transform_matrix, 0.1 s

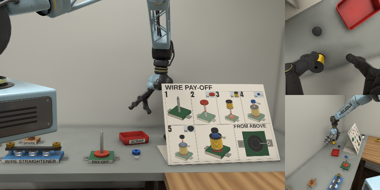R 854 205 113, 2 4 -100, -43 90 3, 69, tips 0 -47 173, 30 124 157, 0 45 175, -30 125 157. Base. Camera -61 -549 389, 72 67 -17, 69 -73 3
matrix: -0.903 -0.429 0.018 0.854 -0.428 0.903 0.042 0.205 -0.034 0.030 -0.999 0.113; gripper: 0.069; thumb: 0.000 -0.047 0.173; index: 0.030 0.124 0.157; middle: 0.000 0.045 0.175; ring: -0.030 0.125 0.157
base: 0.000 0.000 0.000

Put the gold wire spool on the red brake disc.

matrix: -0.841 -0.540 0.029 0.904 -0.539 0.841 0.047 0.194 -0.050 0.024 -0.998 0.107; thumb: 0.000 -0.047 0.172; index: 0.030 0.125 0.157; ring: -0.030 0.124 0.157
